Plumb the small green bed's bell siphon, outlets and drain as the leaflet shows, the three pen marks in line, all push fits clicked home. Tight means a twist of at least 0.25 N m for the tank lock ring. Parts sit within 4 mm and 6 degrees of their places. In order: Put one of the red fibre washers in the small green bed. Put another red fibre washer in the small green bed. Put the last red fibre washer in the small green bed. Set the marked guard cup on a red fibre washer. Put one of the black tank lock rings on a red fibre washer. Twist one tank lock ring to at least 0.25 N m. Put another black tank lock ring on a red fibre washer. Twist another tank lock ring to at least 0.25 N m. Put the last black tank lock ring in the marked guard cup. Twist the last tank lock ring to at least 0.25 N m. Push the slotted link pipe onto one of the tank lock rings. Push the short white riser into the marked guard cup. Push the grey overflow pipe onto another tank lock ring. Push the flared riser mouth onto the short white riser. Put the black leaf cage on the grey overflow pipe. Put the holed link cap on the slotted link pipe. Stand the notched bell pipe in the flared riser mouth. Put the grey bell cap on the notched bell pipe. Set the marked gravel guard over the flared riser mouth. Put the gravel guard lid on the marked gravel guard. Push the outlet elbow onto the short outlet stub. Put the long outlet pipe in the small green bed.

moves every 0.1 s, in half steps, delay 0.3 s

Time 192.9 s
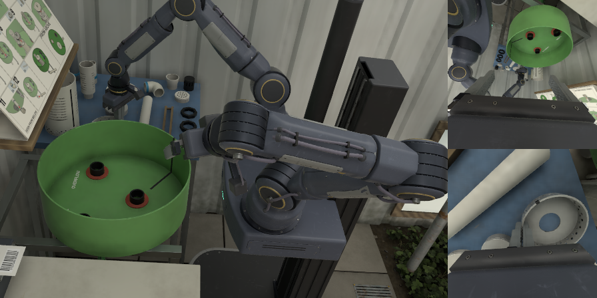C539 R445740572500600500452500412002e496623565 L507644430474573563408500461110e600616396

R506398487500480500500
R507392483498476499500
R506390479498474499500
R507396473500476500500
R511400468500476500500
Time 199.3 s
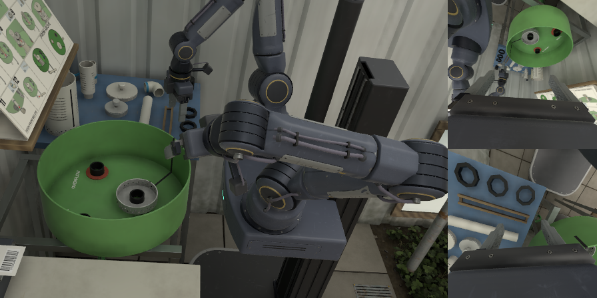C539 R495715559500600499542500409075e542595572 L508644430474573563408500461110e600616396

R527566553501502498500
R518556534
R509538519
R504516507
hold
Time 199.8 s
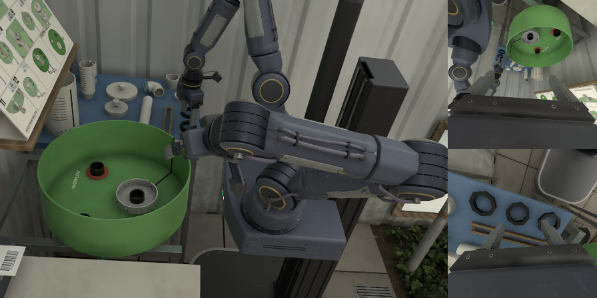C539 R504734576500600500541499409075e529601577 L508644430474573563408500461110e600616396

hold
hold
R500512500
R500524500
R498530499501500502500
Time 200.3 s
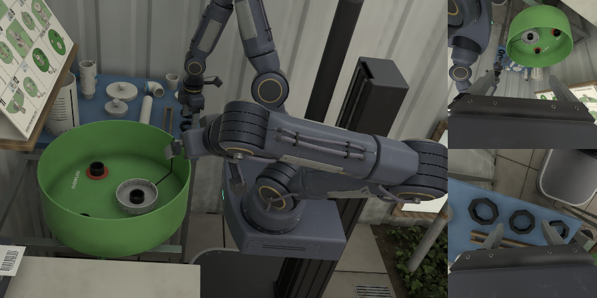C539 R504736577500600500541500409075e527603578 L508644430474573563408500461110e600616396

R498526499
R500514500
hold
hold
hold
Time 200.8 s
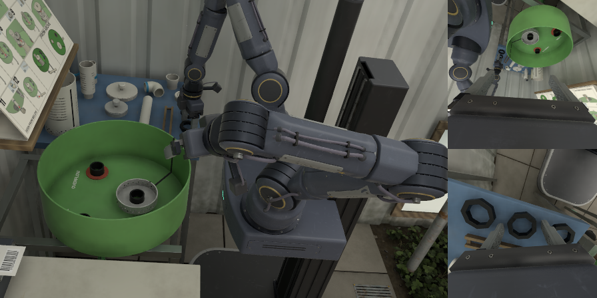C539 R504742577499600501541501409075e519607577 L507644430474573563408500461110e600616396

R500500500500500500468
hold
hold
hold
hold
hold
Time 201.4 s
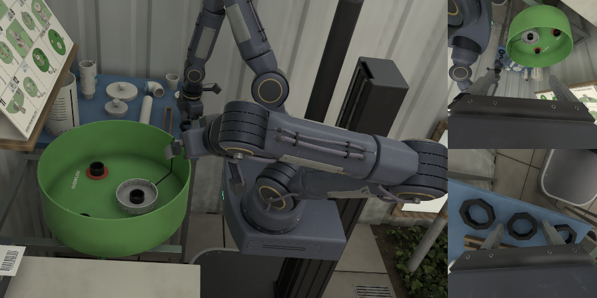C539 R503742577499600501541501409075e519607577 L508644430474573563408500461110e600616396

hold
hold
R499484496500498500500
R495458488500494500500
R487436473500486500500
R477420454500476500500
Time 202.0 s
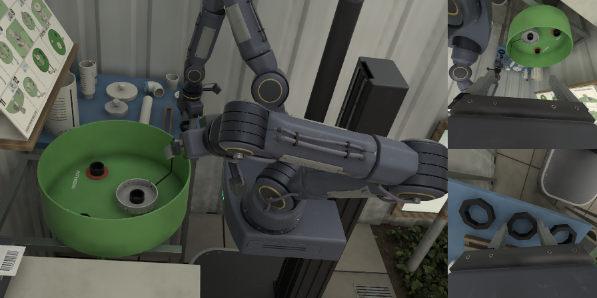C539 R503741577499600501541501409055e520606577 L507644430474573563408500461110e600616396

R468420437498470499500
R462424427498470499500
R460428420500468500500
R456430417500468500500
R456436417498468499500
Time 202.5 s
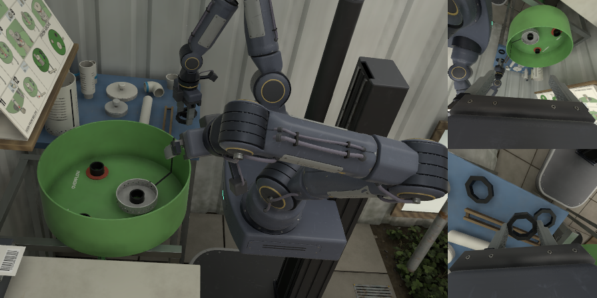C539 R496722564499600500559501419055e537597573 L508644430474573563408500461110e600616396

R457438415498468499500
R456446413500468500500
R452458410500468500500
R451476408500470500500
R448496403500468500500
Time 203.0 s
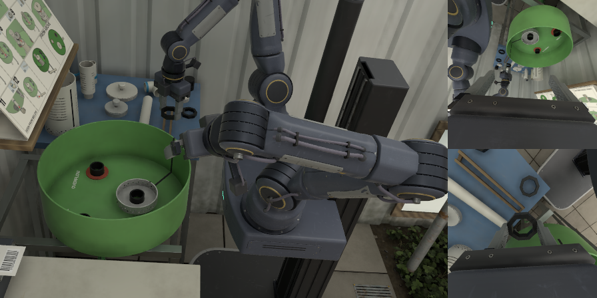C539 R486706543500600500579501439055e538595568 L508644430474573563408500461110e600616396

R448514403498468499500
R448524403498468501500
R448528403498468501500
R449530405499468502500
R449534405499468502500
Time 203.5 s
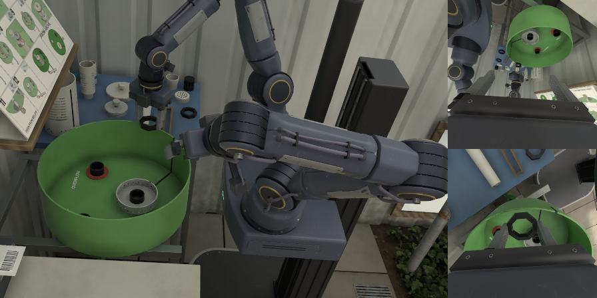C539 R472704517501600500593500464055e519600556 L508644430474573563408500461110e600616396

R453534408499470502500
R451536408499468502500
R451538406500468500500
R451540408498468499500
R452542412498468501500
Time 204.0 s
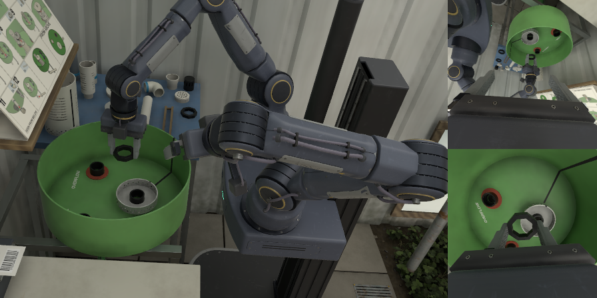C539 R458713492500600501600500493055e502614538 L507644429474573563408500461110e600616396

R453546414499468502500
R456550417499470502500
R463552430499476502500
R474548453499484502500
R486532477
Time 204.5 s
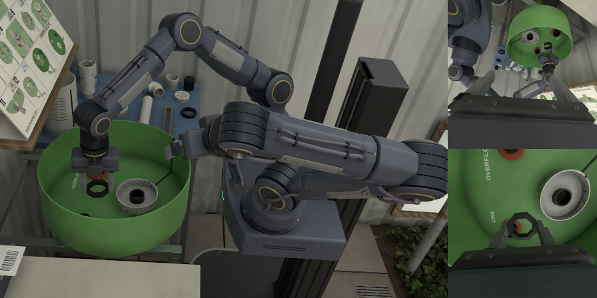C539 R446725467501600501597499523055e491636519 L507644429474573563408500461110e600616396

R495516495
hold
R501498502
hold
hold
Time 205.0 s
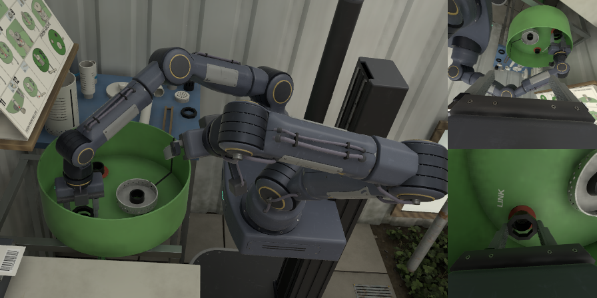C539 R440734458500600500595500532055e489646512 L508644429474573563408500461110e600616396

R501504502499486502500
R499510504499472502500
R499512504500464500500
R499512502500464500500
R502510501499464502500
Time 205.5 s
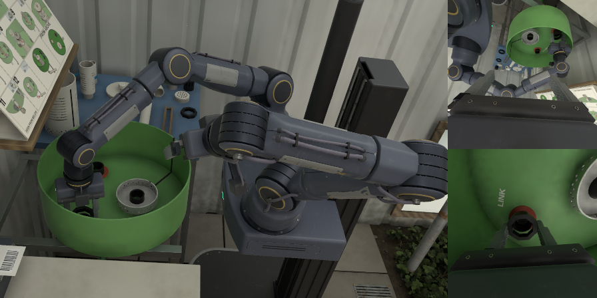C539 R440735458499600500590500544055e488646512 L508644429474573563408500461110e600616396

R501512502499458502500
R501506502500432500500
R501500502500406500500
R501498502500392500500
R501498502502398501500
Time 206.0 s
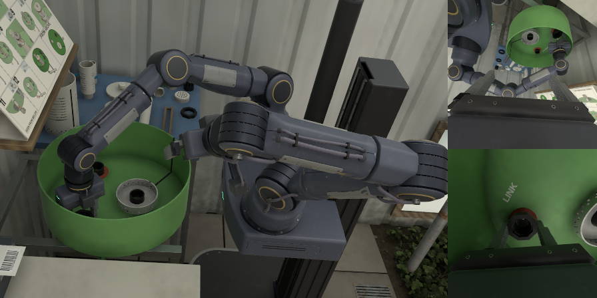C539 R440738458499600500558500582055e487649513 L507644429474573563408500461110e600616396

R501500502500438500500
R501502502
R501506502500500500500
R502510501500504500500
hold
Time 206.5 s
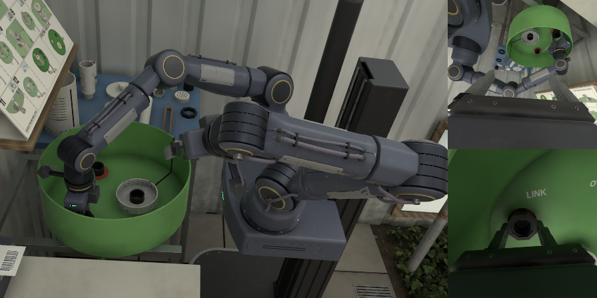C539 R440738458500600500504500600055e485651516 L508644429474573563408500461110e600616396

hold
R499500502
hold
R499500502500508500500
R499500502500544500500
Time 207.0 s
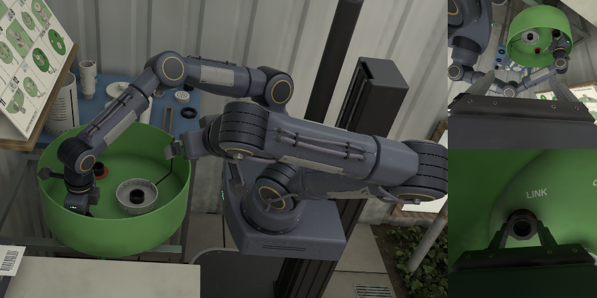C539 R440740458500600500505500600055e485652515 L508644429474573563408500461110e600616396

R499500502500582500500
R499500502500602500500
R499500502500610500500
R501500502500610500500
R501500502500610500500
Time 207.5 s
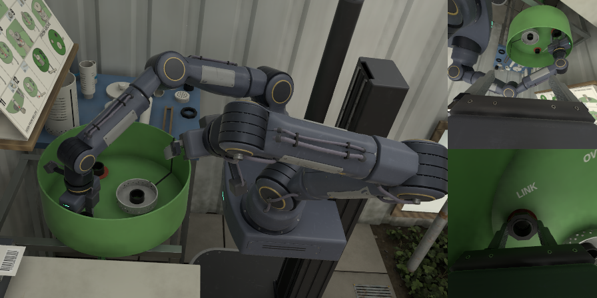C539 R440740458500600500552500586055e486651514 L508644429474573563408500461110e600616396

R501500502500610500500
R501500502500606500500
R501500502500606500500
R501500502500606500500
R501500502500606500500
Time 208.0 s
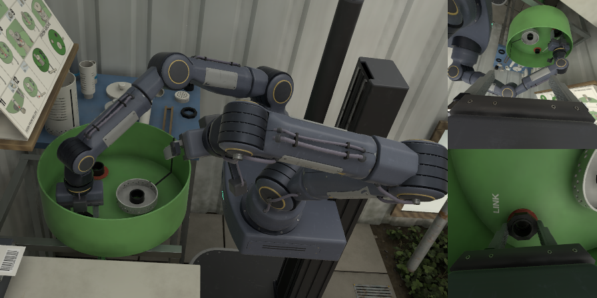C539 R440740458500600500600500503055e489648510 L507644429474573563408500461110e600616396

R501500502500606500500
R501500502500608500500
R501498502500608500500
R501498502500606500500
R501498502500606500500
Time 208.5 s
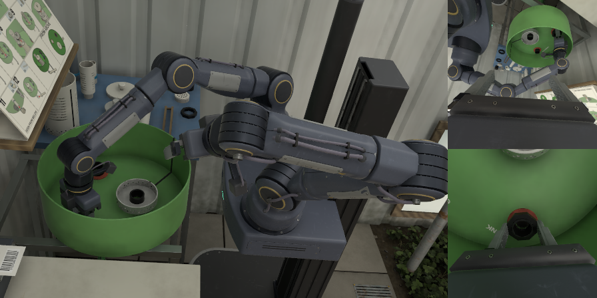C539 R440740458500600500550500413055e492647506 L507644429474573563408500461110e600616396

R501498502500608500500
R501498502500606500500
R502498501500606500500
R502498501500606500500
R502498501500604500500
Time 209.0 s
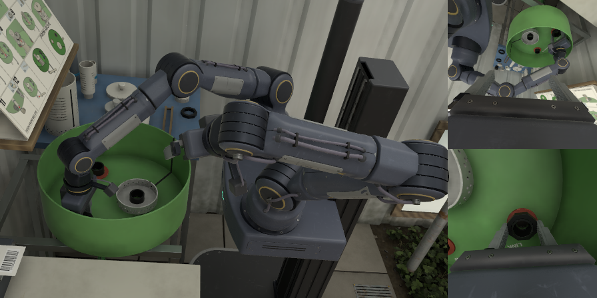C539 R440740458500600500455500411055e495646501 L508644429474573563408500461110e600616396

R502498501500604500500
R502498501500606500500
R502498501500600500500
R502498501500566500500
hold
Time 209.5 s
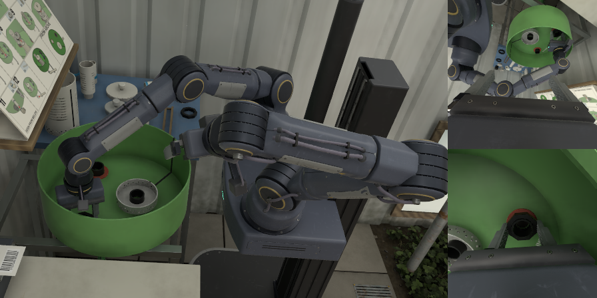C539 R440740458500600500403500477055e498646497 L507644429474573563408500461110e600616396

hold
hold
R502498501500500500515
hold
hold
R501498502
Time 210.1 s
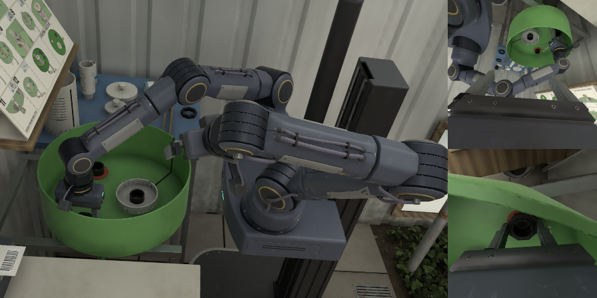C539 R440740458500600500400500506057e499646496 L507644429474573563408500461110e600616396

hold
hold
R501498502500476500500
R501498502500434500500
R501498502500404500500
R502498501500396500500
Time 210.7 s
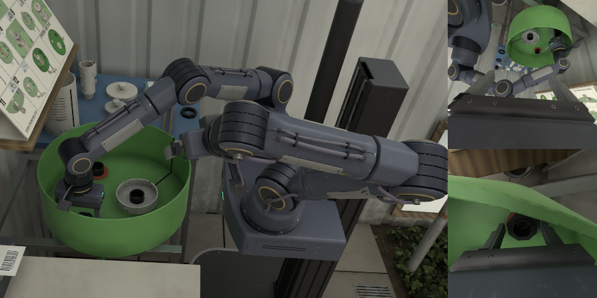C539 R440740458500600500400500499070e499646496 L508644429474573563408500461110e600616396

R502498501500392500500
R501498502500396500500
R501498502500396500500
R502498501500392500500
R501498502500392500500
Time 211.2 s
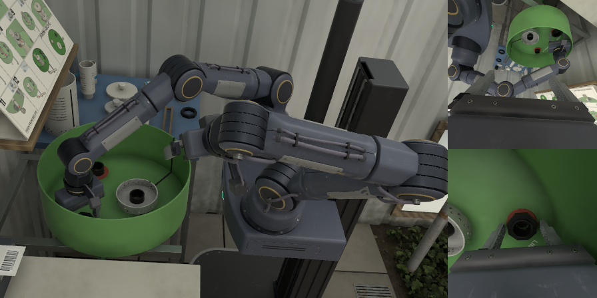C539 R440740458500600501441500419070e496646500 L507644429474573563408500461110e600616396

R501498502500394500500
R501498502500394500500
R502498501500396500500
R502498501500394500500
R501500502500392500500
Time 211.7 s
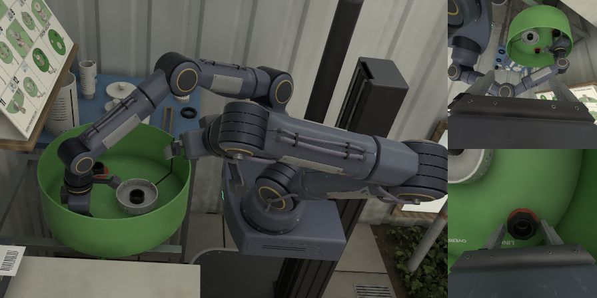C539 R440740458500600500543501410070e493646504 L507644429474573563408500461110e600616396

R501500502500394500500
R503498503500392500500
R504498501501392498500
R502498501500392500500
R501500502500396500500
